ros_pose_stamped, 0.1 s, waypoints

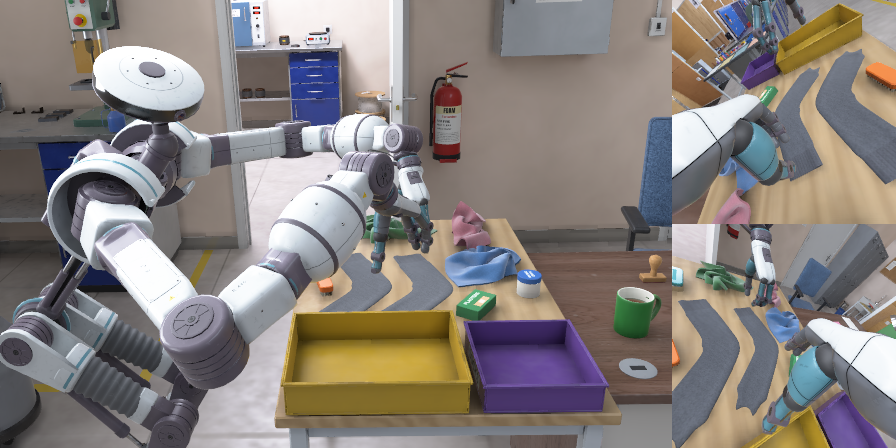R 716 -185 165, 2 2 -100, 70 71 2, 119, tips 21 -14 152, 30 130 154, 6 130 154. L 775 136 86, 0 0 -100, -30 95 0, 35, tips 22 -30 153, 30 -86 155, 6 -86 154. Base. Camera 621 -1490 757, -3 93 -37, 100 2 -3
right_pose: {position: {x: 0.7165, y: -0.1846, z: 0.1645}, orientation: {x: 0.378, y: 0.926, z: 0.011, w: 0.004}}
right_gripper: {position: 0.1190}
right_thumb: {thumb_x: 0.0213, thumb_y: -0.0136, thumb_z: 0.1519}
right_index: {index_x: 0.0299, index_y: 0.1296, index_z: 0.1536}
right_middle: {middle_x: 0.0058, middle_y: 0.1303, middle_z: 0.1545}
left_pose: {position: {x: 0.7752, y: 0.1363, z: 0.0858}, orientation: {x: -0.154, y: 0.988, z: 0.000, w: 0.001}}
left_gripper: {position: 0.0350}
left_thumb: {thumb_x: 0.0216, thumb_y: -0.0304, thumb_z: 0.1527}
left_index: {index_x: 0.0297, index_y: -0.0857, index_z: 0.1546}
left_middle: {middle_x: 0.0060, middle_y: -0.0860, middle_z: 0.1542}
base: {forward: 0.0000, left: 0.0000, turn_left: 0.000}

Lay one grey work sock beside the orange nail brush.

right_pose: {position: {x: 0.7119, y: -0.1760, z: 0.1650}, orientation: {x: 0.355, y: 0.935, z: 0.001, w: 0.002}}
right_thumb: {thumb_x: 0.0212, thumb_y: -0.0135, thumb_z: 0.1519}
right_index: {index_x: 0.0300, index_y: 0.1295, index_z: 0.1536}
right_middle: {middle_x: 0.0057, middle_y: 0.1302, middle_z: 0.1545}
left_pose: {position: {x: 0.7750, y: 0.1360, z: 0.0858}, orientation: {x: -0.156, y: 0.988, z: 0.000, w: 0.001}}
left_gripper: {position: 0.0345}
left_thumb: {thumb_x: 0.0217, thumb_y: -0.0296, thumb_z: 0.1528}
left_index: {index_x: 0.0297, index_y: -0.0852, index_z: 0.1544}
left_middle: {middle_x: 0.0060, middle_y: -0.0863, middle_z: 0.1543}
base: {forward: -0.0001, left: -0.0003, turn_left: 0.000}
